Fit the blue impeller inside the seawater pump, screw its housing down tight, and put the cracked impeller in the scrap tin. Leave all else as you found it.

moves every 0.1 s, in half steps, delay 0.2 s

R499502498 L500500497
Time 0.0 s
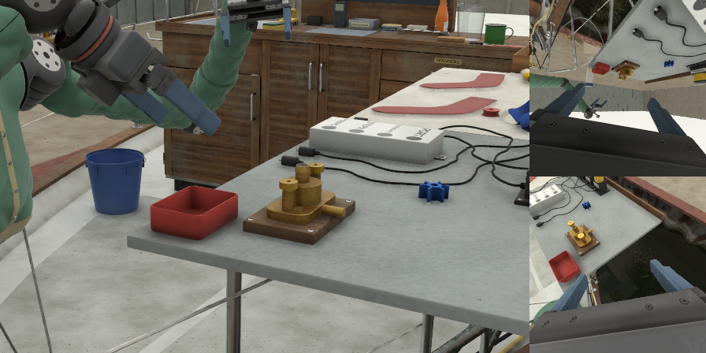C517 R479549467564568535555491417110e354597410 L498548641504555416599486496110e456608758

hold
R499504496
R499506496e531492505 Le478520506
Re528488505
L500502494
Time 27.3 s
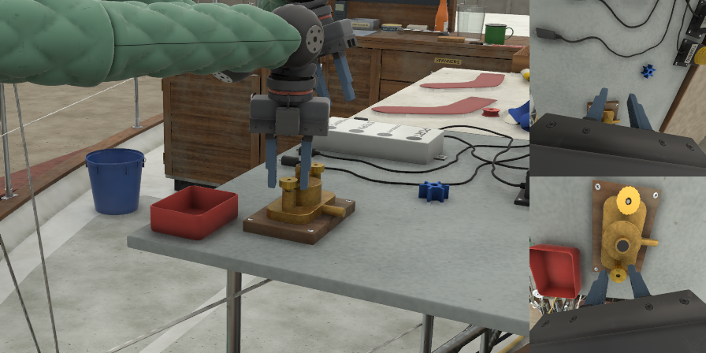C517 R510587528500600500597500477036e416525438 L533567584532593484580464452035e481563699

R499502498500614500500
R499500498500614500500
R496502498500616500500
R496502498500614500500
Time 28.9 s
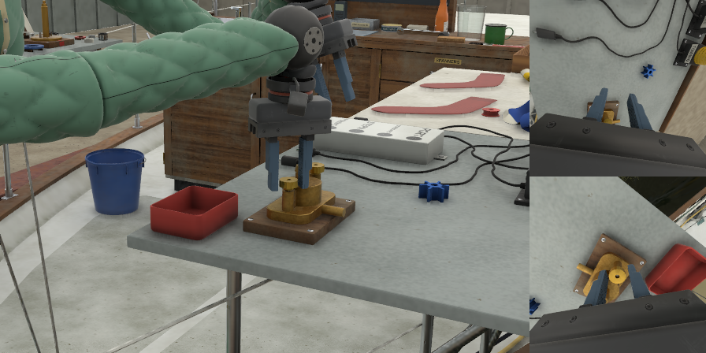C517 R510587528500600500404500470036e411545444 L533567584532593484580464452035e481563699

R497500497500492500500
R497500497500454500500
R497500497500412500490
R497500497500388500500
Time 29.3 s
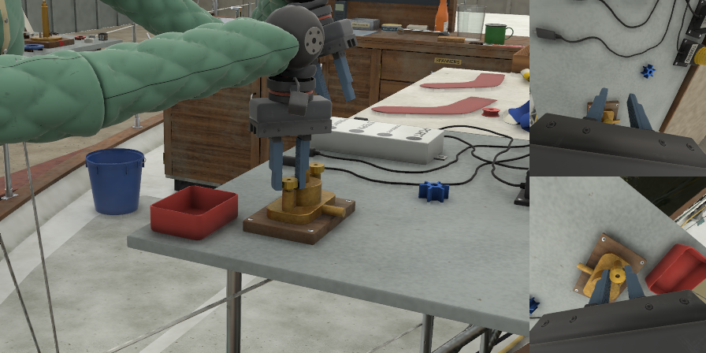C517 R510587528500600500405500469025e411544444 L533567584532593484580464452035e481563699

R497500497500386500500
R497500497500384500500
R497500497500384500500
R497500497500382500500e536460511
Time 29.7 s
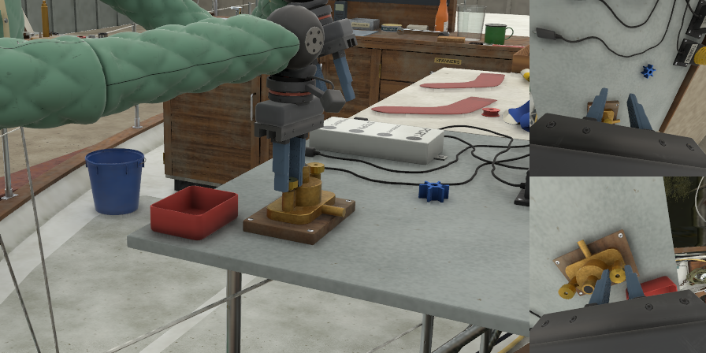C517 R510587528500600500449500414025e413538442 L533567584532593484580464452035e481563699

R497500497500382500500
R497500497500382500500
R497500497500382500500
R497500497500384500500
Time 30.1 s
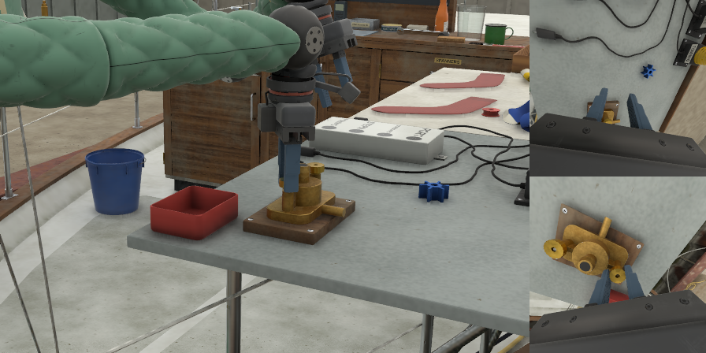C517 R510587528500600500529500404025e414531439 L533567584532593484580464452035e481563699

R497500497500386500500
R496500498500386500500
R496500498500384500500
R496500498500386500500
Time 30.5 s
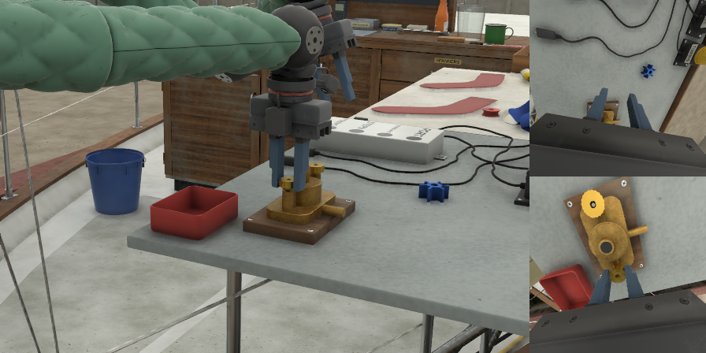C517 R510587528500600500591500458025e415525438 L533567584532593484580464452035e481563699

R496500498500384500500
R496500498500384500500
R496500498500386500500
R496500498500384500500
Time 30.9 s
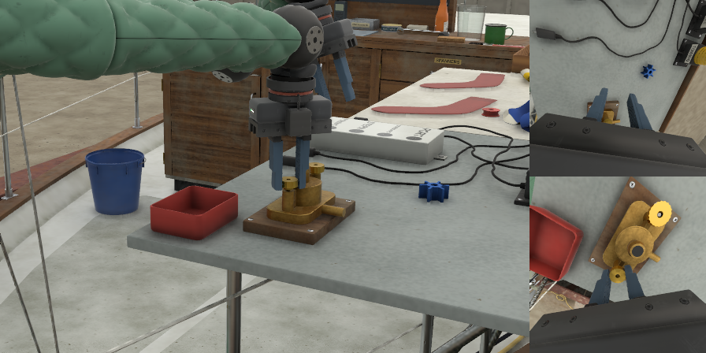C517 R510587528500600500592500539025e417521438 L533567584532593484580464452035e481563699

R496500498500382500500
R496500498500382500500
R496500498500384500500
R496500498500384500500e535472522
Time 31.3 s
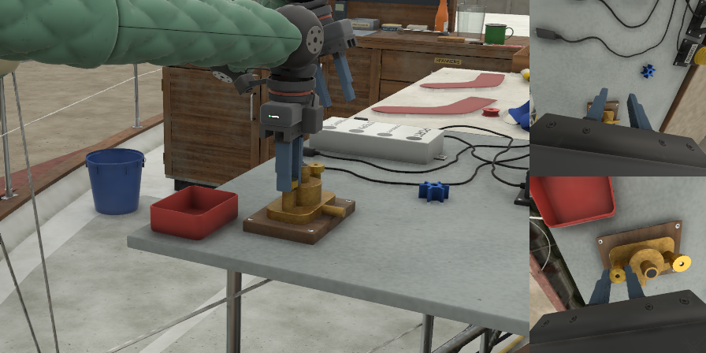C517 R510587528500600500533500594025e418516437 L533567584532593484580464452035e481563699

R496500498500394500511
R496500498500430500500
hold
hold
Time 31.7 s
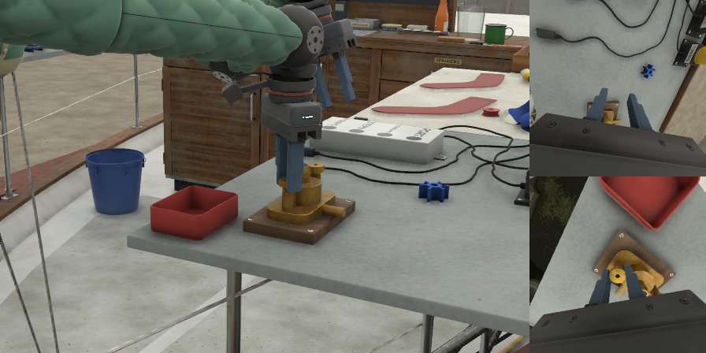C517 R510587528500600500454500589031e419512437 L533567584532593484580464452035e481563699

hold
hold
hold
R497500497500542500500
R497500497500586500500
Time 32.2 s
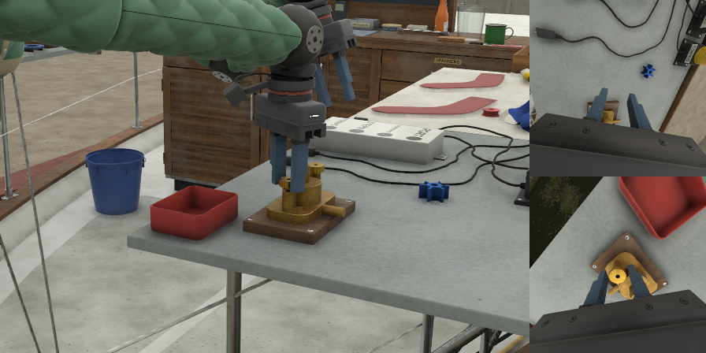C517 R510587528500600500444500583036e419511437 L533567584532593484580464452035e481563699

R499502498500606500500
R499502498500608500500
R499502498500608500500
R497502497500608500500
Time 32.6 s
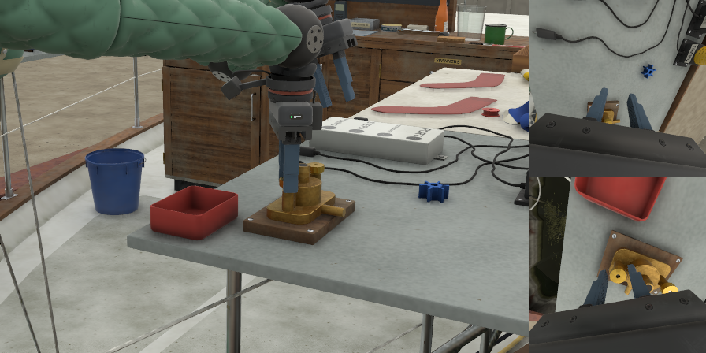C517 R510587528500600500499500600036e418513437 L533567584532593484580464452035e481563699

R496500498500606500500
R497500500500608500500
R497502500500608500500
R499500498502606499500
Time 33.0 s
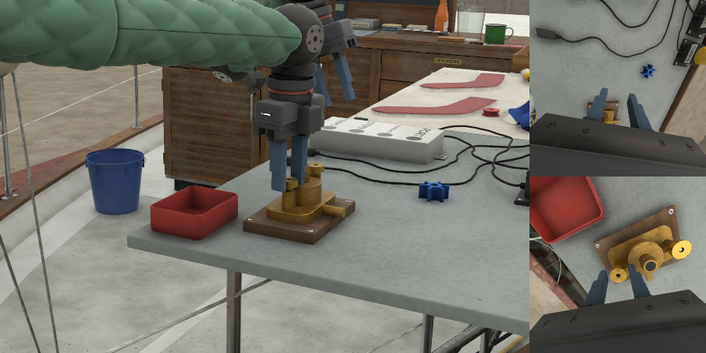C517 R510587528500600500570500572036e417518437 L533567584532593484580464452035e481563699

R497502497500604500500e524514524
R499502498500606500500
R499500498500608500500
R496502498500606500500
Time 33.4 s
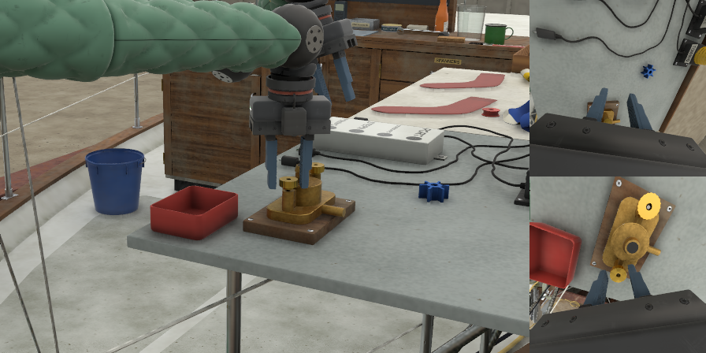C517 R510587528500600500600500502036e416522438 L533567584532593484580464452035e481563699

R497502497500608500500
R499502498499606498500
R499500498500606500500
R497500500500608500500
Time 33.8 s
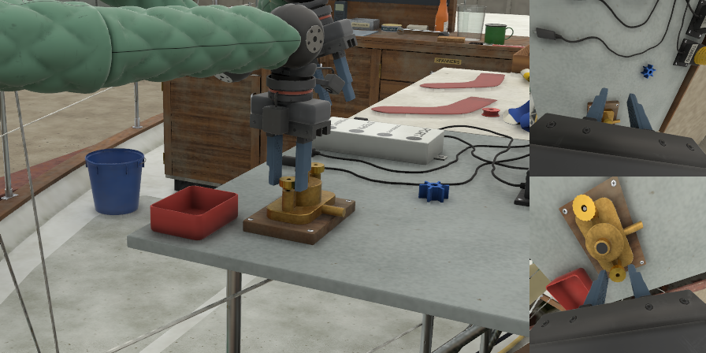C517 R510587528500600500573500431036e415527438 L533567584532593484580464452035e481563699

R499502498500608500500
R497502500500604500500
R497502500500608500500
R499502498500606500500
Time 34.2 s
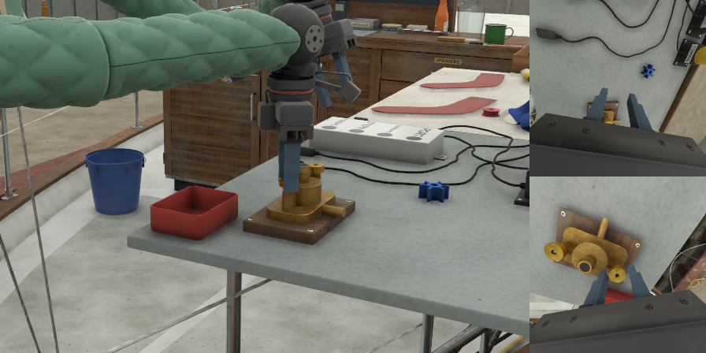C517 R510587528500600500503500400036e414532440 L533567584532593484580464452035e481563699

R499500498500606500500
R497502500500604500500
R497500500499604498500e524524530
R497502497500606500500
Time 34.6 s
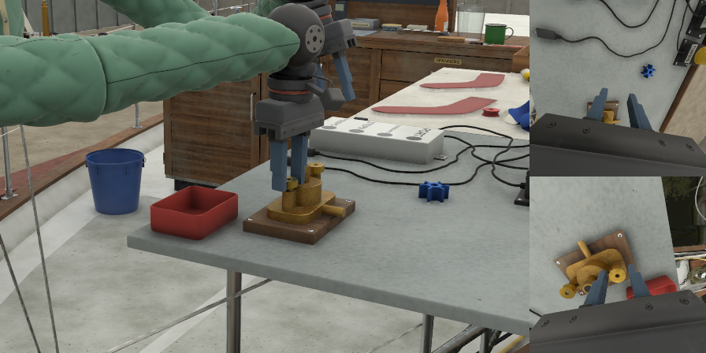C517 R510586528500600500432500426036e412539442 L533567584532593484580464452035e481563699

R497500497500606500500
R499502498500600500500
R497502500500564500500
R496502498500526500500
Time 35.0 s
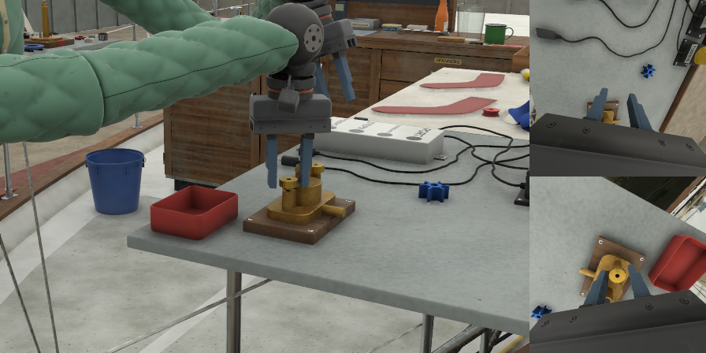C517 R510586528500600500400500494036e411545444 L533567584532593484580464452035e481563699

R499500498
R499500498500500500464
R499502498
hold
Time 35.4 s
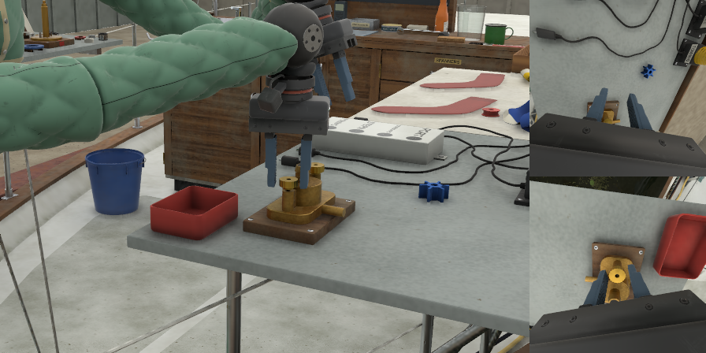C517 R510586528500600500401500514036e411547445 L533567584532593484580464452035e481563699

hold
R496502498500492500500
R496502498500456500500
R497502500500416500500
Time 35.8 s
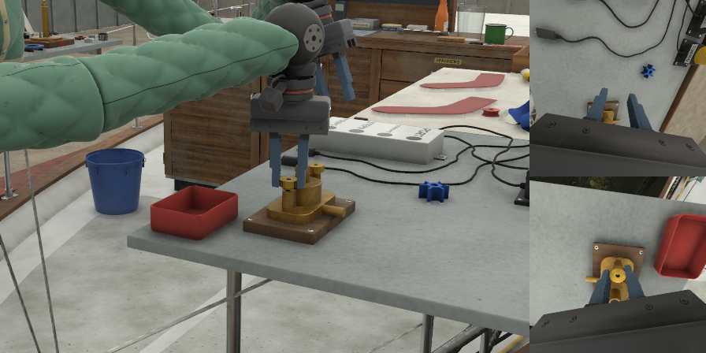C517 R510586528500600500401500513025e411547445 L533567584532593484580464452035e481563699

R496500498500398500500
R496500498500392500500
R496500498500392500500
R496500498500392500500
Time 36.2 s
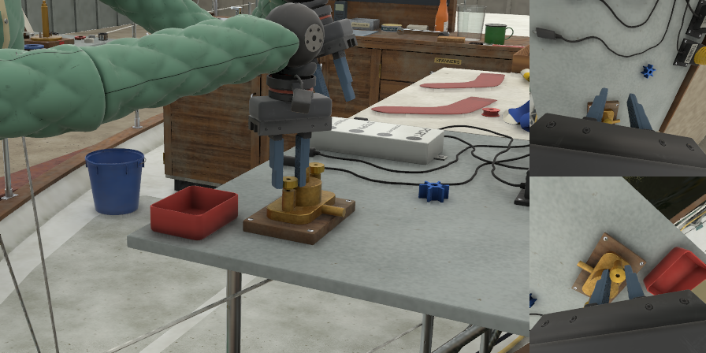C517 R510586528500600500410500456025e412543443 L533567584532593484580464452035e481563699

R496500498500394500500
R496500498500392500500
R496500498500392500500
R496500498500392500500
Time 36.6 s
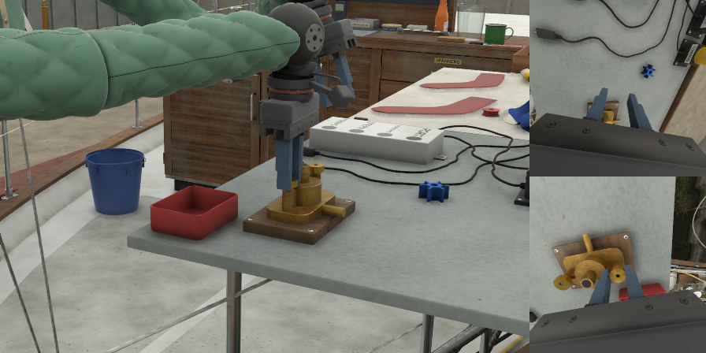C517 R510586528500600500467500406025e413536441 L533567584532593484580464452035e481563699

R496500498500394500500
R496498498500392500500
R496498498500392500500
R496498498500392500500
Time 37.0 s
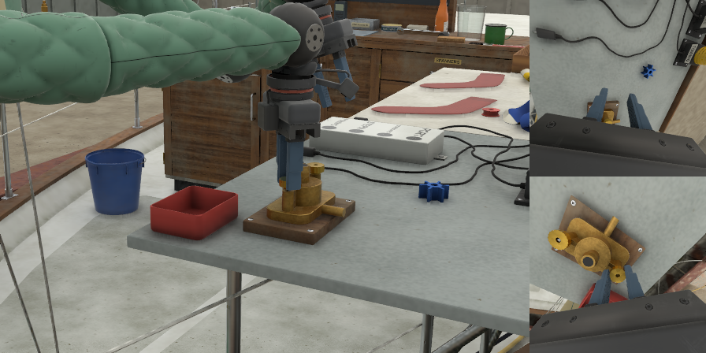C517 R510586528500600500542500409025e414531439 L533567584532593484580464452035e481563699

R495498497500394500500e534470518
R496498495500390500500
R496498495500394500500
R497498497500394500500
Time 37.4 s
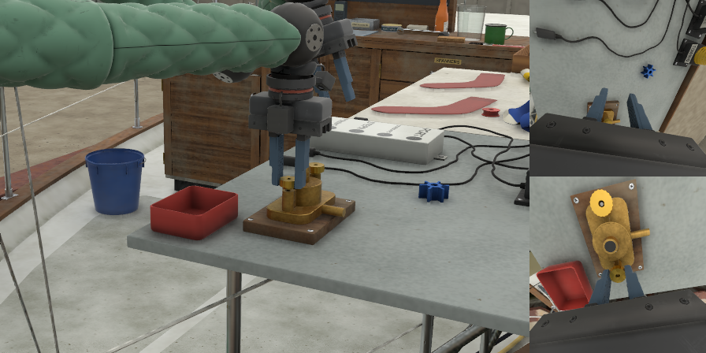C517 R510586528500600500594500466025e415525438 L533567584532593484580464452035e481563699

R497498497500394500500
R497496497500394500500
R497496497500392500500
R497496497500392500500
